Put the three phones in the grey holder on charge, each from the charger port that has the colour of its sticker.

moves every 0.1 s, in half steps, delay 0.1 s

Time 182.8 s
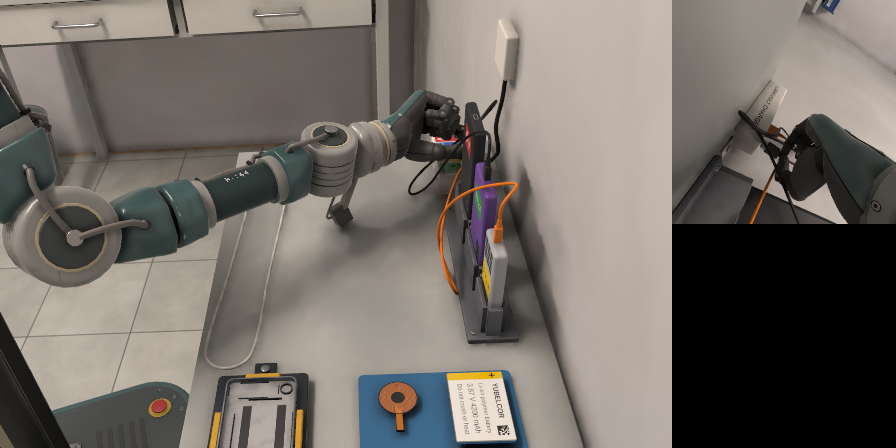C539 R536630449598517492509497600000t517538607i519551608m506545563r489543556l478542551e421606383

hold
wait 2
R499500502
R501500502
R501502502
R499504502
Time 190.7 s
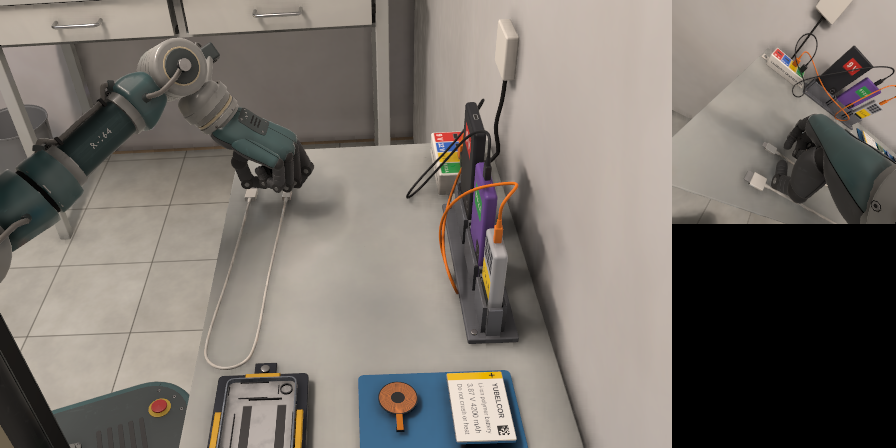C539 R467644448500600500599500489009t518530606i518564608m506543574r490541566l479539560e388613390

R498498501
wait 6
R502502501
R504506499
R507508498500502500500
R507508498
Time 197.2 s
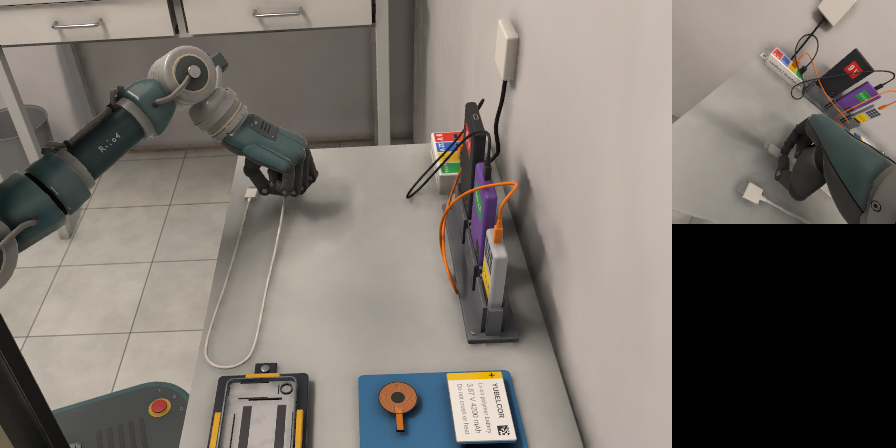C539 R473643446507599492600492494000t517539606i519552608m507545564r490542557l478542552e391613389

R536436491468466473500m500500498r500501498
R538440490466466472500
R541444488466466472500e550480454
R542446489466466472500e552474448
R545448486467466470500
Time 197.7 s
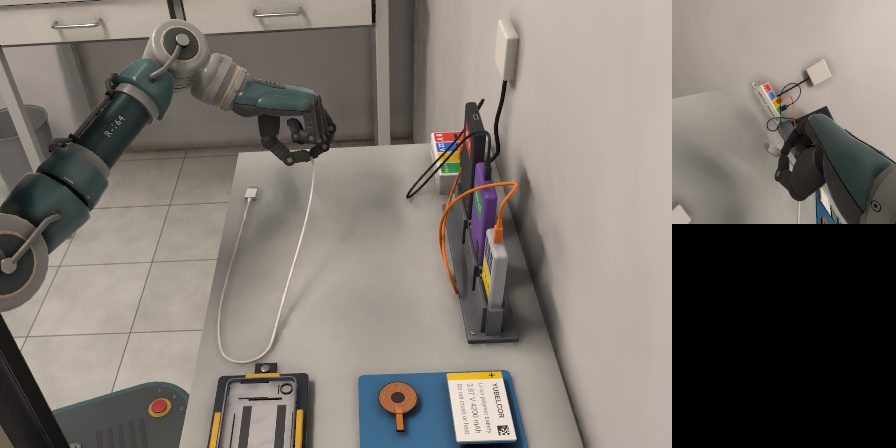C539 R485627442538587470591471531000t517538606i519552608m507545562r490543556l478542551e404609378

R545450486467466470500t502509495i502491494
R546452484468466473500t502511494i503489493
R548452484468466473500t502513493i503488492
R548456482467468470500t502514492i503486491
R548458482467468470500t503516490i504485489
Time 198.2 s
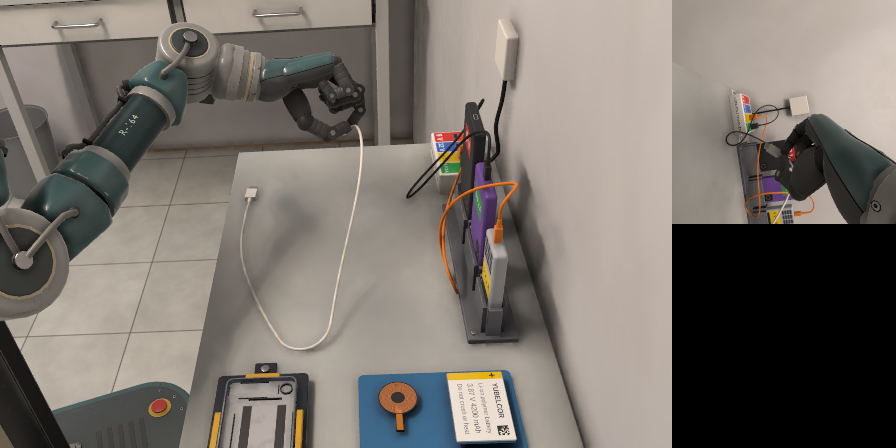C539 R500613437569562463566465566000t517539606i519552608m507545562r490543556l478542551e415599364

R550460483466466472500t503518489i504483488
R551460481466466472500t503517490i504485489
R551462481468466473500t503518488i504483487
R553464479469466471500e528436452
R555466480467466470500
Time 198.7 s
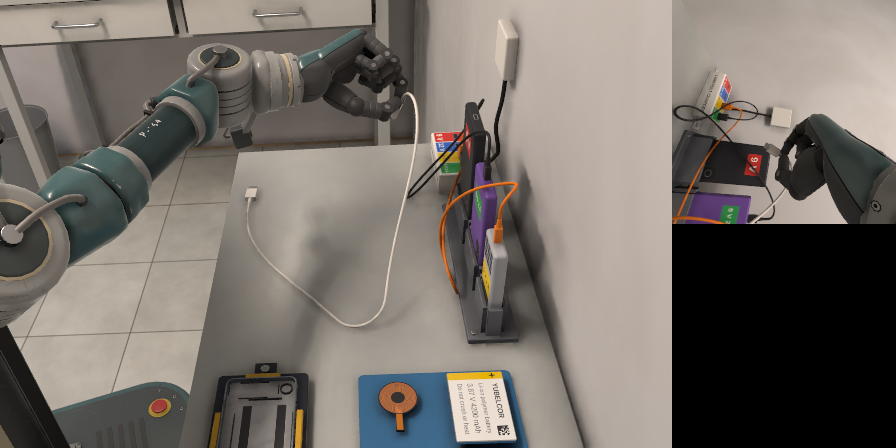C539 R515602432592530474533476591000t517539606i519552609m507545562r490543556l478542551e423583350

R555470480466466472500
R552476483470468473500t503517489i504484488
R547482486473470476500t503518488i504483487
R541492488480480484500t502514491i503486490
R535500493488488490500t501510495i502490494m500501499l500500499
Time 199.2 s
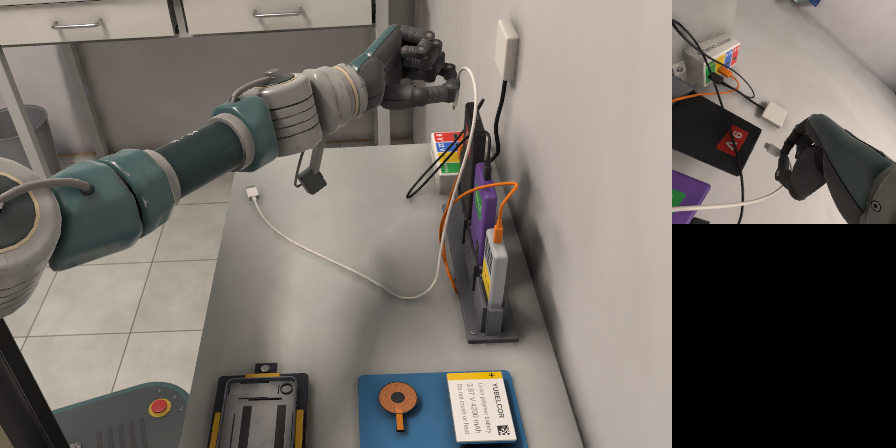C539 R529596428600505496504498600000t517539606i519552609m507545562r490543556l478542551e426577346

R519500499t501509495i502491494m500501500
R504500501
Rl501500500
hold
hold
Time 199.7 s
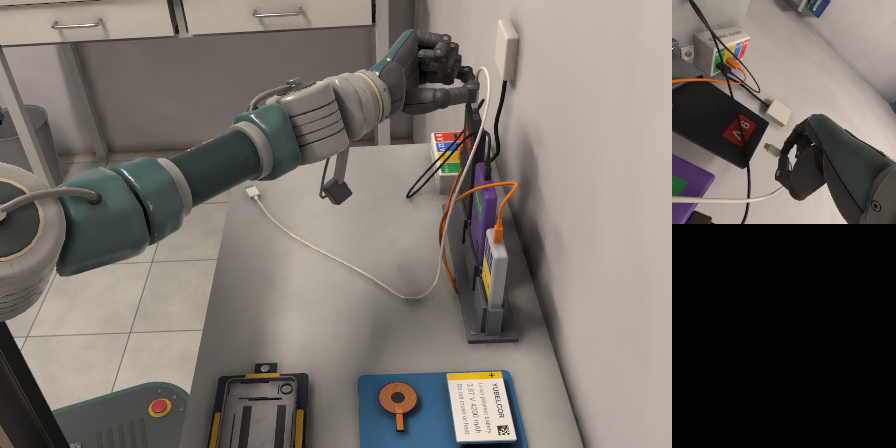C539 R532596428600503498502499600000t517539607i519552609m507546562r490543556l478542550e426579348

hold
hold
hold
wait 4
R500500500502502501500
R500504500504504501500
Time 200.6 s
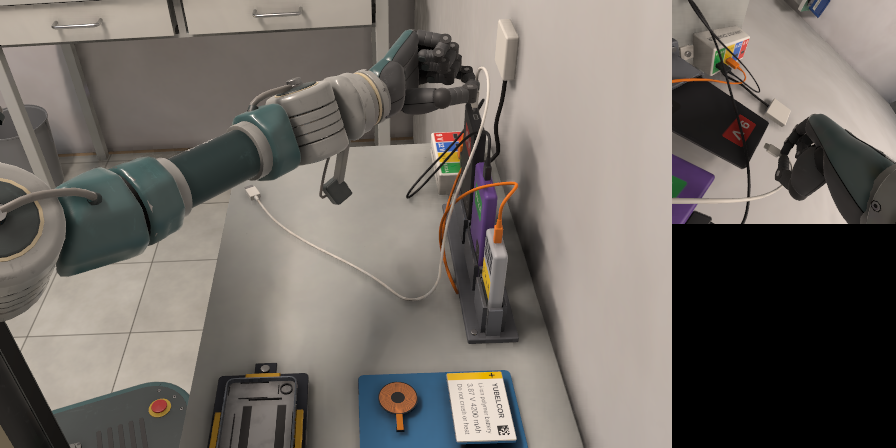C539 R532596428600503498502499600000t517539607i519552609m507546562r490543556l478542550e426580348

R500504500504504501500
R500502500504502501500
R499502502
hold
R498500501
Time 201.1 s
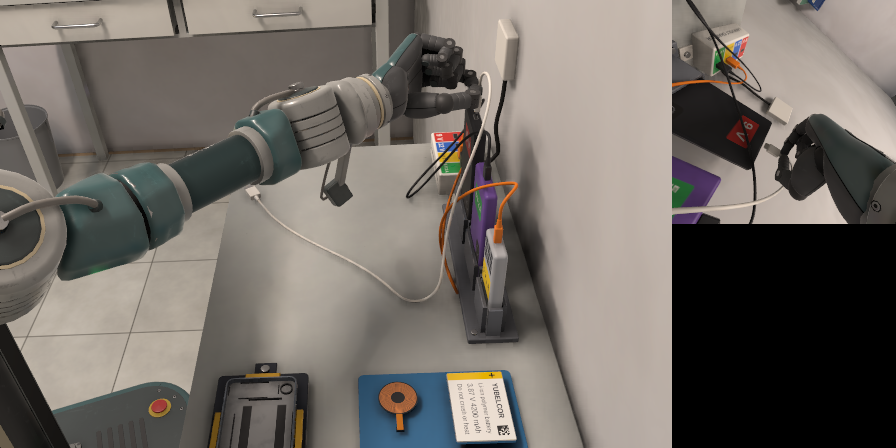C539 R533598427600504496504496600000t517539607i519552609m507546562r490543556l478542550e425582350

R498502501
hold
R497502503
R497504503
R497504503
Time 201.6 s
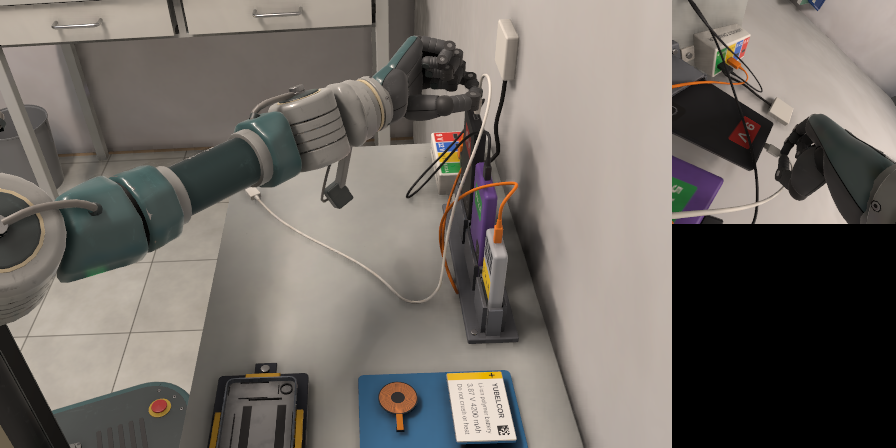C539 R533598427600504496504496600000t517539607i519552609m507546562r490543556l478542550e424583351

R498504501t502511494i502489493
R498506501t503513492i503487491
Rt503515491i503486490
Rt503516489i503484488
R497504503499500502500t503518488i504483487
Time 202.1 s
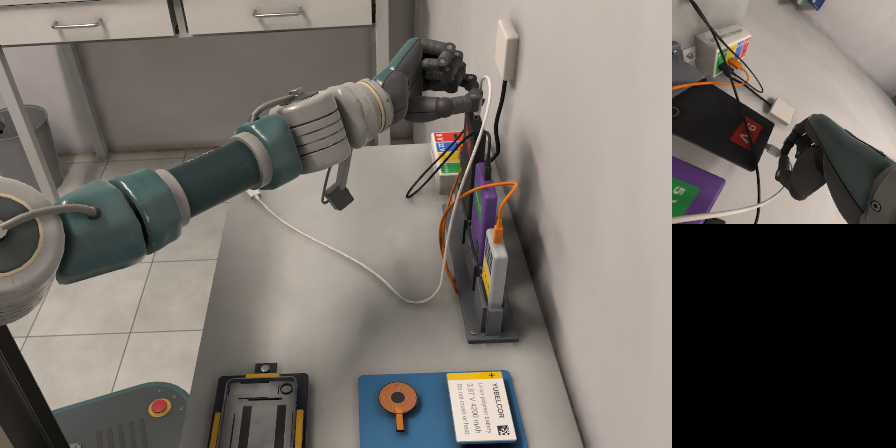C539 R533599427600504496504496600000t517539607i519552609m507546562r490543556l478542550e424584351

Rt503519488i504482486
hold
hold
hold
R497506503502500501500
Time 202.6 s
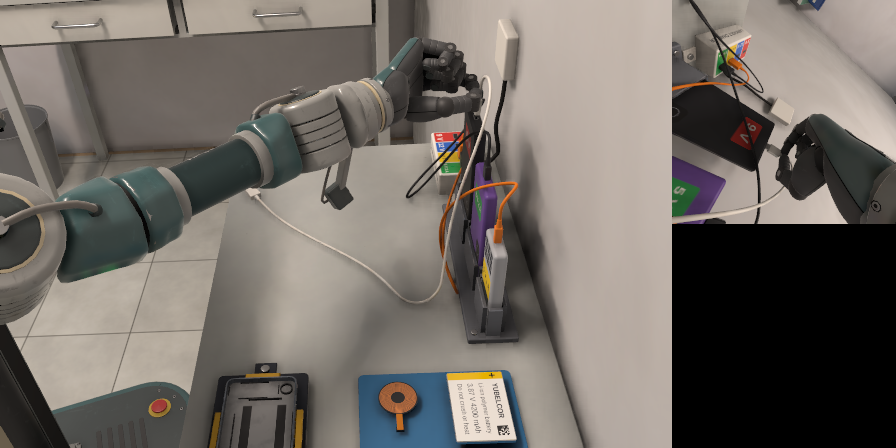C539 R533599427600504496505496600000t517539607i519552609m507546562r490543556l478542550e424583351

R496510501504500499500
R496512501504500499500
R495514503504500501500
R497516503
R496518501501500502500
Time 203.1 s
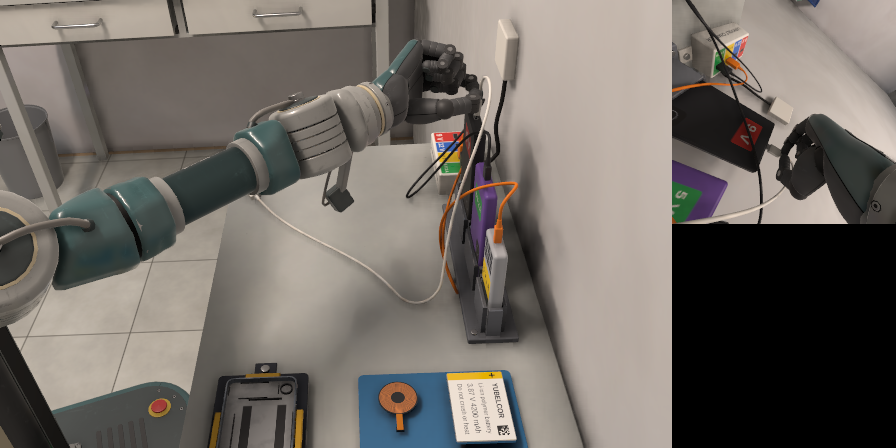C539 R533599427600504496505492600000t516540607i519553609m507546562r490543556l478542550e420590355

hold
hold
hold
hold
hold
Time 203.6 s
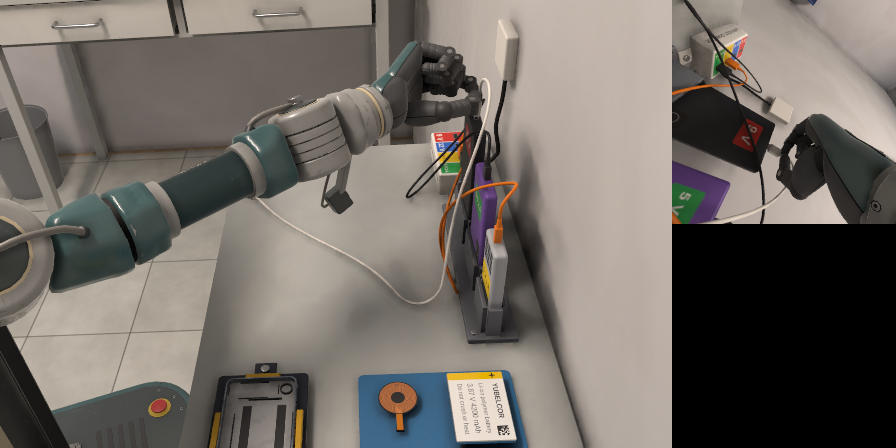C539 R533600426600504496505491599000t516540607i519553609m507546562r490543556l478542550e419591356

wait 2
R497518503
R499520504
R496522505499500502500
R496524505
R498526506
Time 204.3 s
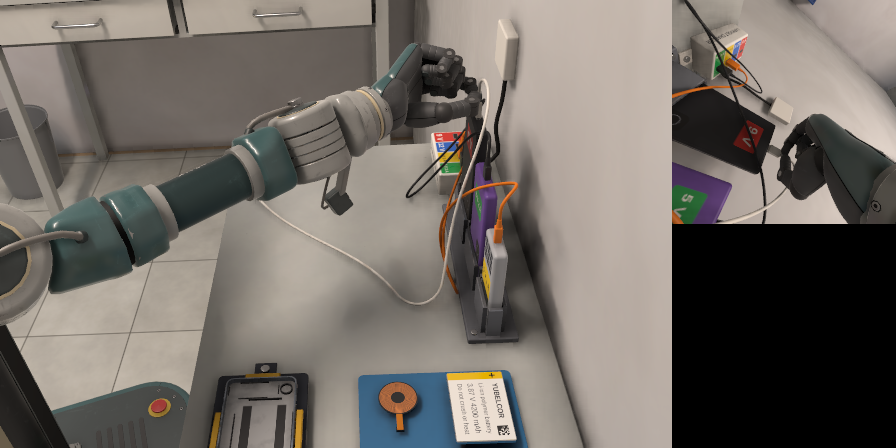C539 R533601427600504495505491599000t515540606i519553609m507546562r490543556l478542550e417595359

R499524504
R497524503
R497526503
hold
hold
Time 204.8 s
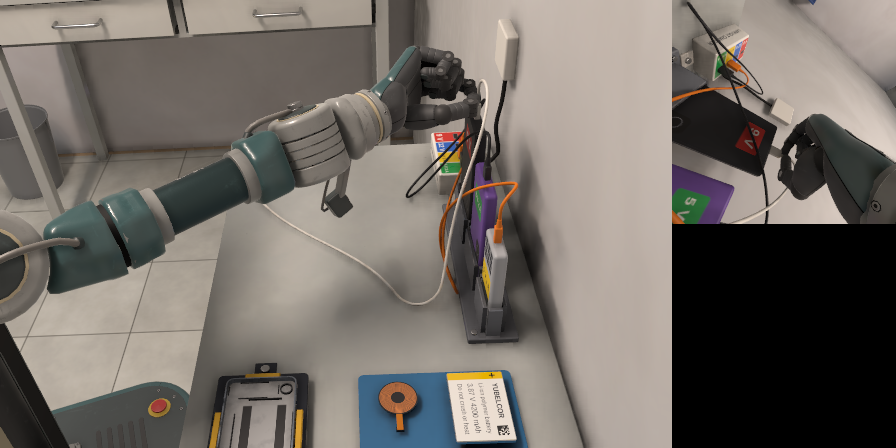C539 R533601427600503495505490599000t514540606i519553609m507546562r490543556l478542550e415597362

hold
hold
R499526504
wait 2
R497512503499500502500t506516489i504483486m500499501r500499501l500500501
R498500501t505506496i502493493m500500502r500498504l500499503
R498498501498500499500t504494500i500506498m500497507r500498507l501498507
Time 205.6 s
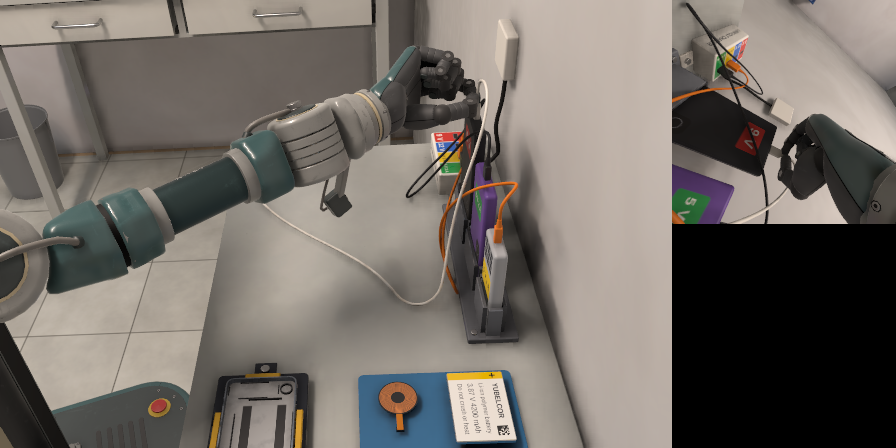C539 R533601427600504495505490599000t515540606i519553609m507545563r490542557l478541551e417594358

R493498504t503489500i499511499m499500508l501498505
R479496507t502488501i498511499m499500506l500499503
R469494506500500500500t501491501i498509500m500500506r500500502l500500502
R454494508504500501500t500497500i499502500m500500502r500500502l500500502
R438500514509502507500t500501500m500500502
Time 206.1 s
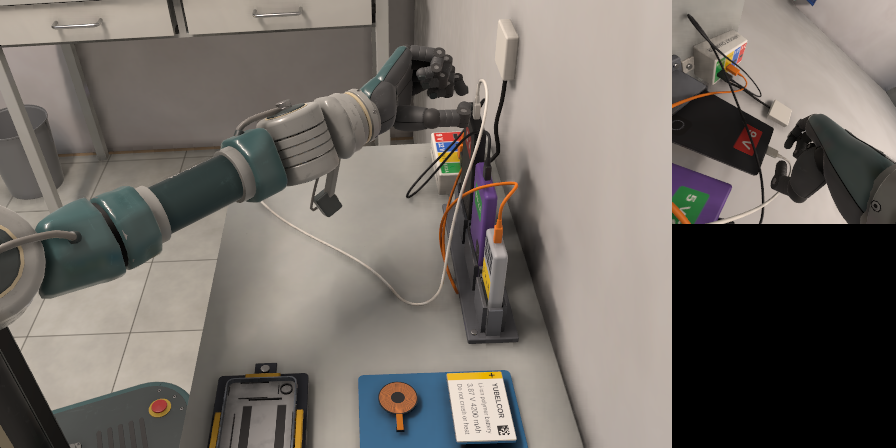C539 R528601427600504495505490599012t518528607i517566607m506544573r490541564l478540558e415590353

R418508521518504517500i500498500m500500501r500500502l500500502
R403518527527506528500t500501500
R398528532531508538500r500499501
R402532533530508543500r500499501e483482481
R409534531529510545500e487486486
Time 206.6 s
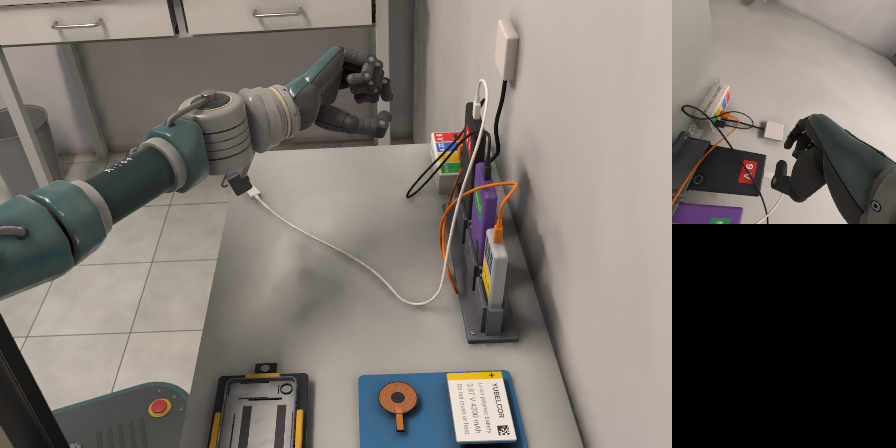C539 R503607433594533494517470594009t518530606i518565608m506544574r490540566l478540559e410584345

R415536530528510547500e489496493
R422538528526512549500e490502497
R429536526524512548500
R435536526522514550500
R440536523520514549500
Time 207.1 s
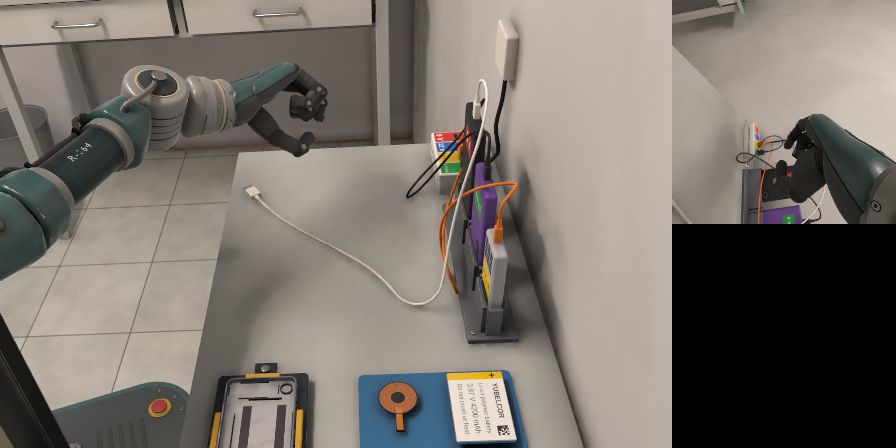C539 R482619440569572497543462582009t518530606i518565608m506544574r490540566l478540560e407585346

R446536522520516549500
R449538519519516551500
R454538516517518550500
R458538516518518548500
R463538515516520548500
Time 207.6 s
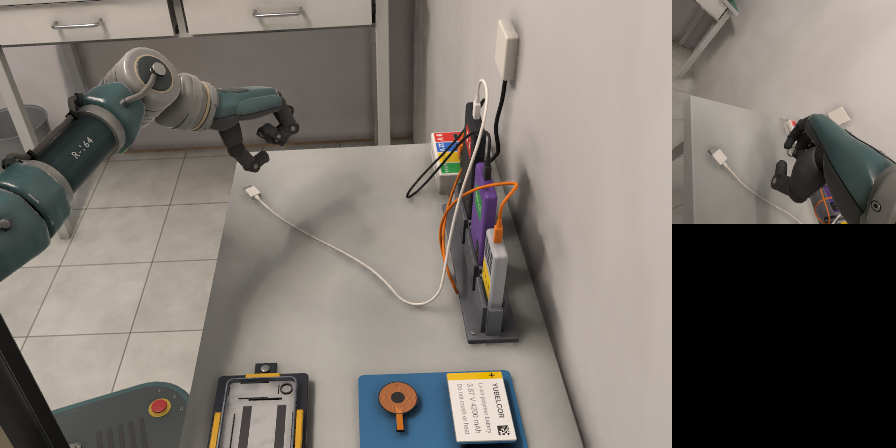C539 R467630445530595504570476567009t518530606i518565608m506544574r490540566l478540560e407589349

R468540512516520548500
R473540509514520547500
R477538508514520541500
R481538507509514527500
R486536505504508516500e497504503
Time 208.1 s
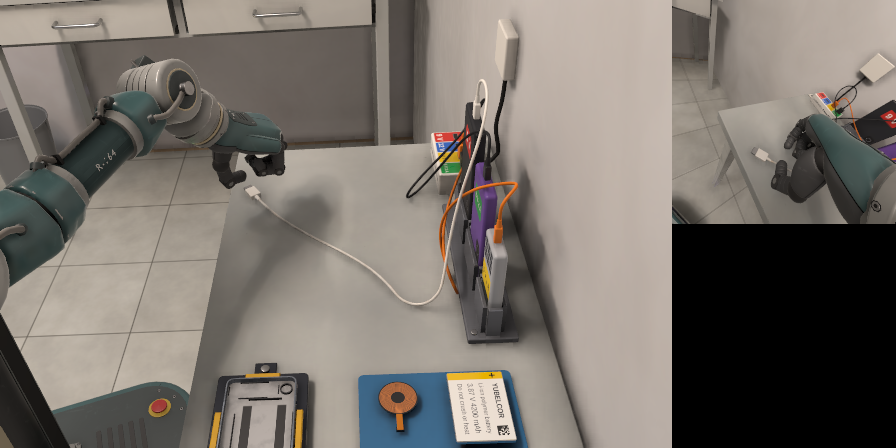C539 R459641448493599514585498552009t518530606i518565608m506544574r490540566l478540560e406593353

R491522504
hold
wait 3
R500500500
R500502500
hold
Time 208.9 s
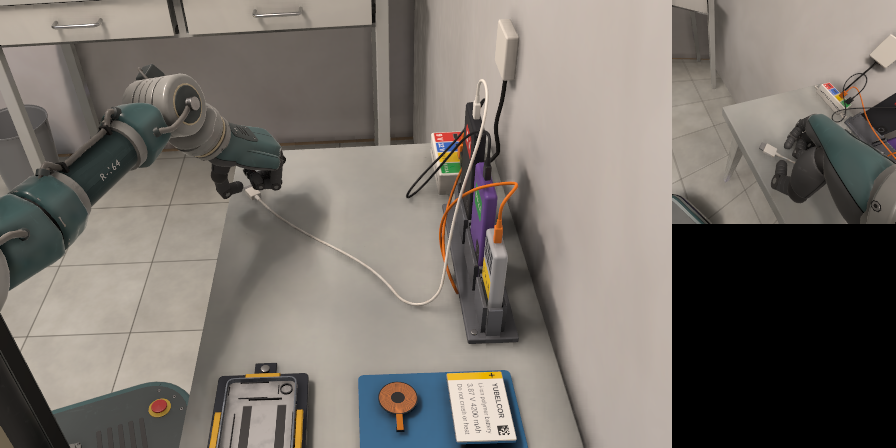C539 R459644448491599514586500551009t518530606i518565608m506544574r490540566l478540560e406593353

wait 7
R499500502
R501504502
R505508504
R505510505
R505508505
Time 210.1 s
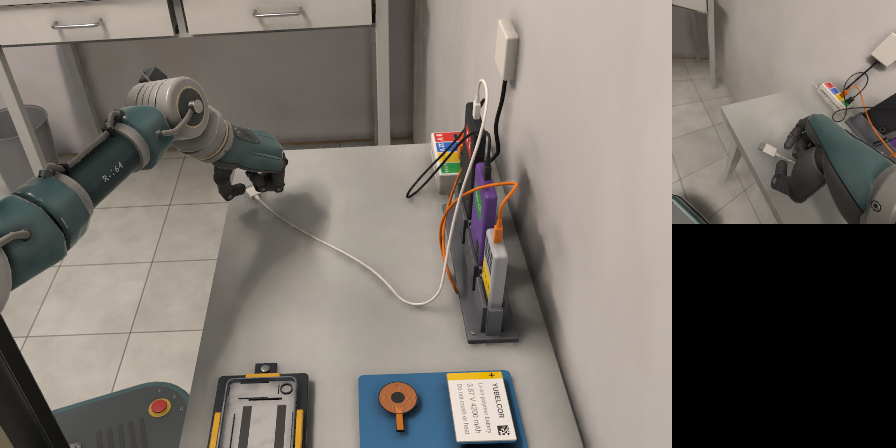C539 R460645448491599514586500551009t518530606i518565608m506544574r490540566l478540560e407594354

R503508503
R501508502
R499508504502500499500
R499510504
R498510501
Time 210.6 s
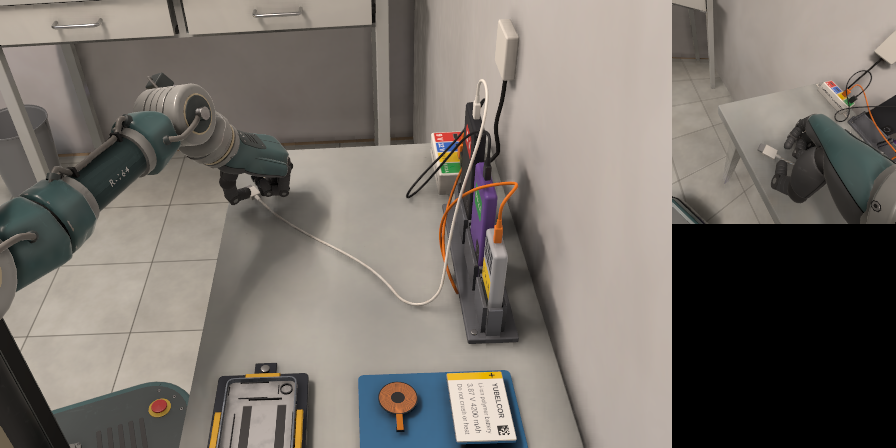C539 R461647449491598516586500551009t518530606i518565608m506544574r490540566l478540560e406595355

R498510499
R498510501
R498510501
R498508501
R498506501
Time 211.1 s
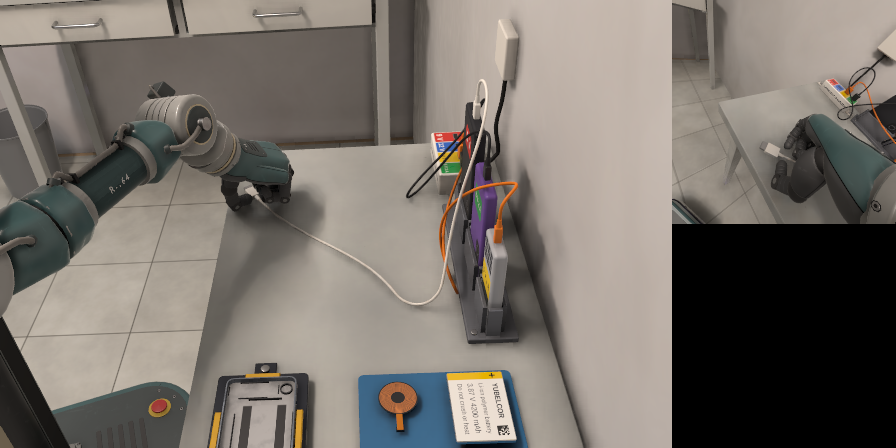C539 R461650449491598516586499551009t518530606i518565608m506544574r490540566l478540560e406595356

R498504501
R498504501
R498504499
R498506499
R499500502
Rt499500501
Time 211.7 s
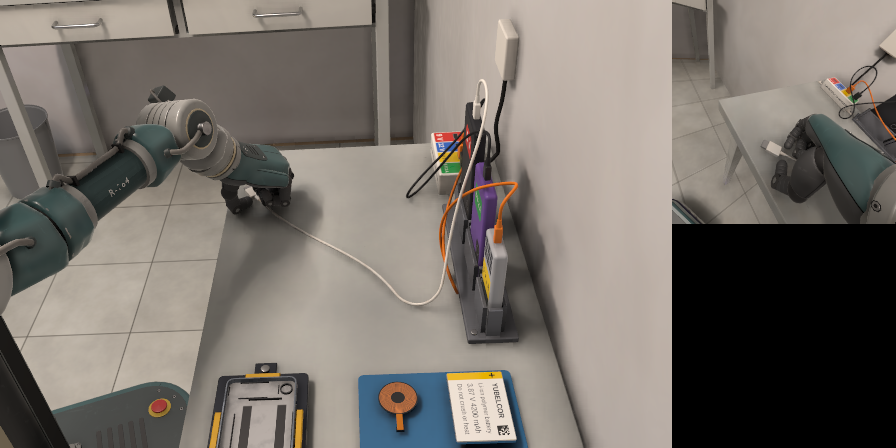C539 R460651449491598516586499551009t518530606i518565607m506544574r490540566l478540560e406596356

hold
Rt499500501
R498500499
hold
Rt500504500i501495500
R498504501498502501500
Rt500504500
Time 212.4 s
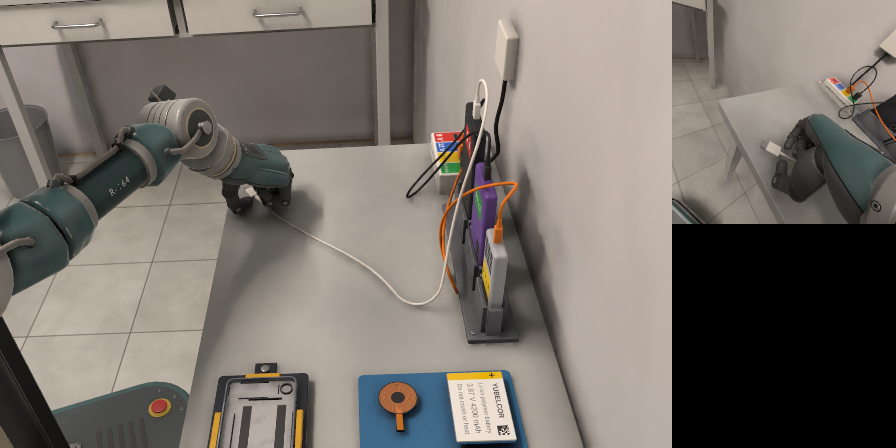C539 R460651449491598515586500550005t518533606i518561608m506544574r490540566l478540560e406596356

R498504501i500495500
hold
Rt500502500i500495500
Rt500502500i501495500
R498502501t500502500
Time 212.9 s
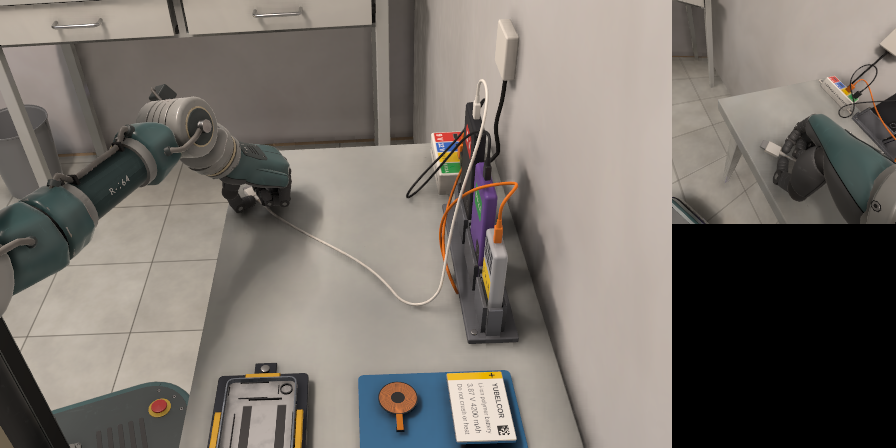C539 R460651449491599515587501550000t518536606i519555607m506544574r490540566l478540560e406596356

Rt500502500i501496500
Rt500503501i500500501
Rt500501499i500498499
Rt500503498i500496498m500500498r500500498l501500498
Rm500500497r500500497
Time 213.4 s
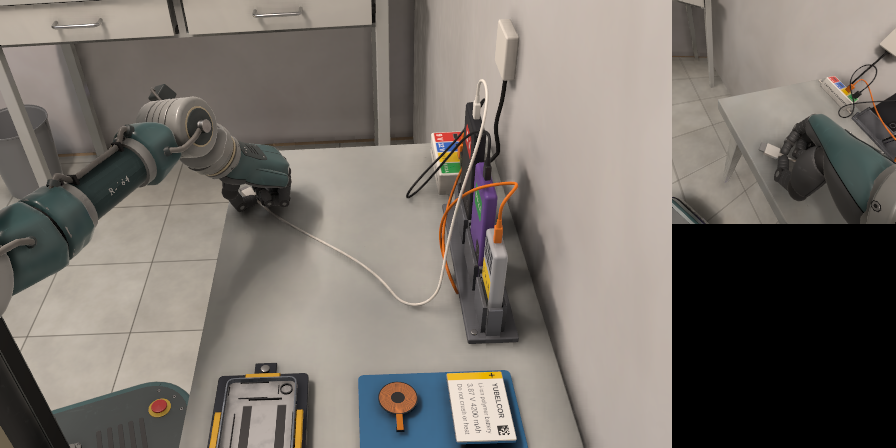C539 R460651449491599515587501550000t518537606i519553607m506544574r490540566l478540559e406596356

Rm500500497l500500498
Rm500500498r500501498l500500498
hold
Rm500500499
hold
hold
R498502501
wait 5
R498500501
R498498501
R498494501
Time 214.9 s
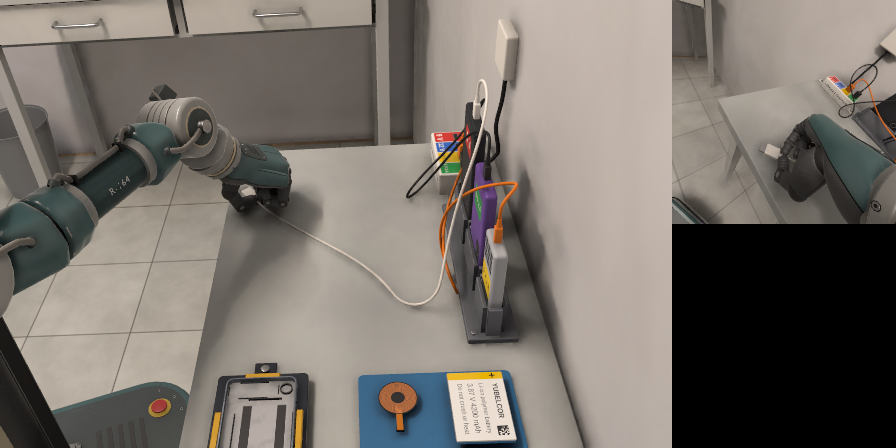C539 R460651449491599515587501550000t518537606i519552607m507544570r490541563l479540556e406596356

R499490502
R499488502t501504499i501496498m500500499r499500499l500500499
R498486501t501505498i501495498m500500497r499500497l500501498
R498484501
R498484501t500504498i500496498m500500497l500501498
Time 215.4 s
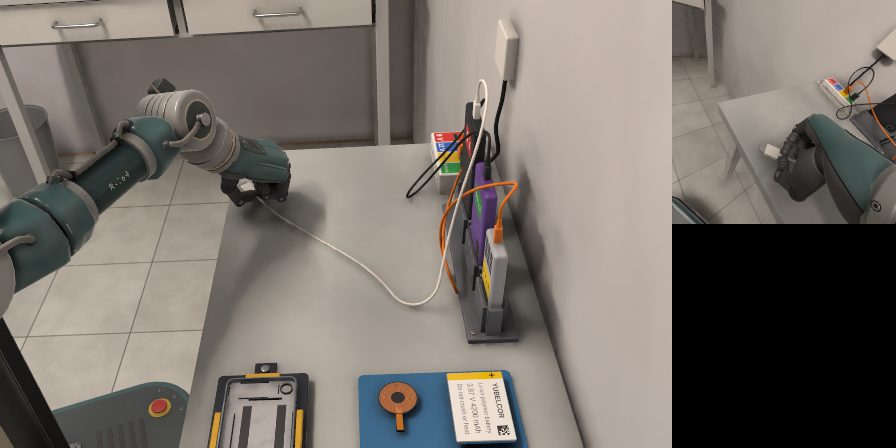C539 R460648449491599515587501550000t518537606i519551608m507544568r490541560l478540555e406595356

Rt500505498i501495497r500501498
R498496501t500506498
Rt500506497i501494496m500501498r500501498l501500499
Rt501507496r500501498l501501498
hold
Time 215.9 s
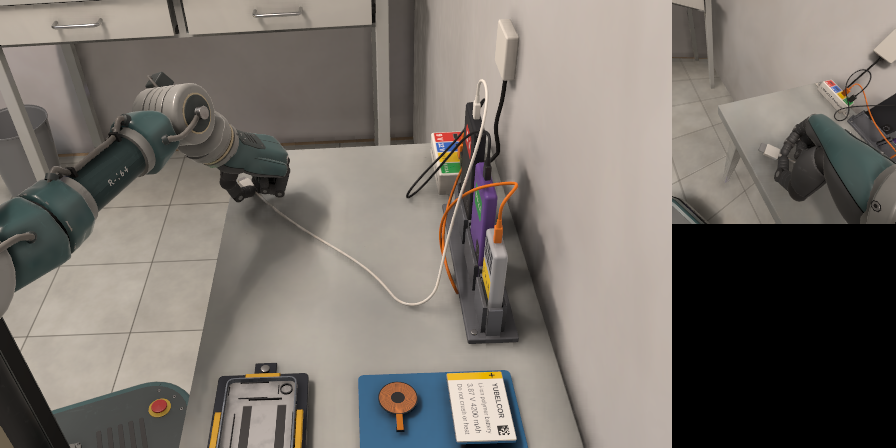C539 R460647449491598515587501550000t517537606i519551608m507545565r490542558l478541553e406595355

Rt501504498i501496498
Rt500505498i501495498l500499501
hold
R499496502499500498500i501496498m500499501r500500501
R507482506498498493500i501495497m500499502
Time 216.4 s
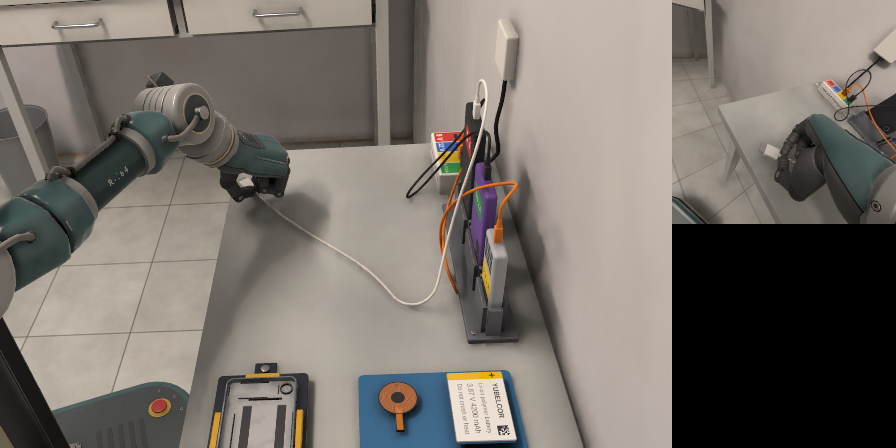C539 R460647449491599514587500550000t517537607i519551608m507545565r490542557l478541553e406595355

R514466508495496486500t501506497i501494496
R529458514489492472500t501507497
R544458520484490460500t501508496i501493495m500500499
R553460525482486453500t501505497i501496497
R560464525480486453500m500500501r500500501l501500501
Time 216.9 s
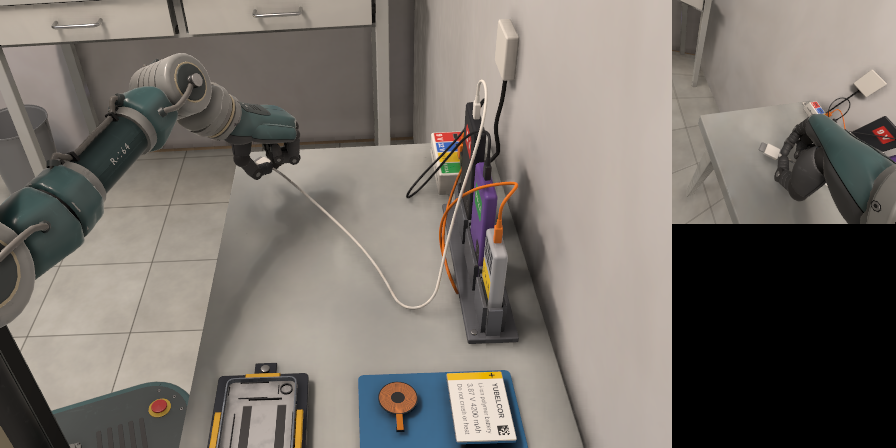C539 R471637453518598504580483558000t517538607i519551608m507544565r490542558l478541553e410598360

R562468523477486454500t501505498r500499502
R563470526477484456500
R565472526475482456500m500500502l500499501
R565474526475482456500r500500501l500499501
R563476526474482458500r500500502l500499502e538496521
